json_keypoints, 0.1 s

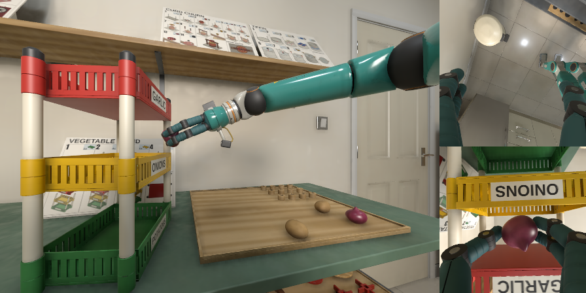R 597 -211 1111, 49 77 -42, -85 53 -1, 39, tips 0 -21 145, 12 34 146, -12 37 146. L 234 522 1116, 0 0 -100, 0 -100 0, 126, tips 0 75 145, 12 -74 147, -12 -74 147. Base. Head -36 0. Camera 180 -53 1089, 81 -59 0, -59 -81 0
{"right": {"points": [538.1, -302.4, 1161.4, 621.9, -226.5, 1111.7, 571.9, -194.8, 1111.0], "thumb": [0.0, -20.8, 144.5], "index": [11.5, 34.2, 146.3], "middle": [-11.5, 36.8, 146.3]}, "left": {"points": [233.9, 521.6, 1236.3, 233.9, 448.6, 1116.2, 234.0, 594.7, 1116.3], "thumb": [0.0, 75.1, 145.4], "index": [11.5, -74.0, 146.6], "middle": [-11.5, -74.0, 146.6]}, "base": [0.0, 0.0, 0.000], "head": [-0.630, 0.000]}

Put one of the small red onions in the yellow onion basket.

{"right": {"points": [557.8, -274.9, 1156.9, 636.3, -194.0, 1110.1, 598.4, -170.1, 1109.4], "thumb": [0.0, 4.0, 133.3], "index": [11.5, 9.4, 140.3], "middle": [-11.5, 12.6, 140.9]}, "left": {"points": [234.1, 521.7, 1236.1, 234.0, 448.6, 1116.1, 234.2, 594.7, 1116.1]}, "base": [0.0, 0.1, 0.000]}
